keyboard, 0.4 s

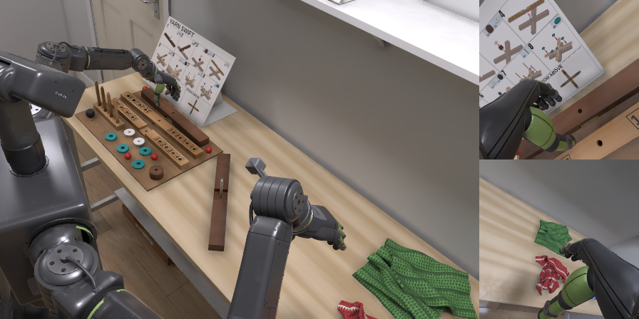R 187 657 482, 0 100 0, 89 0 45, 96, tips 15 -12 123, 21 106 124, 4 106 125, -13 107 122, -28 104 102. L -195 934 1330, -1 100 0, -77 -1 -64, 64, tips 15 -7 125, 21 -86 125, 4 -86 125, -13 -87 122, -28 -89 109. Base. Camera 1023, 6 67 74, 100 -9 0

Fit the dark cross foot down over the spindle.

L> a10 f3 w16 q2
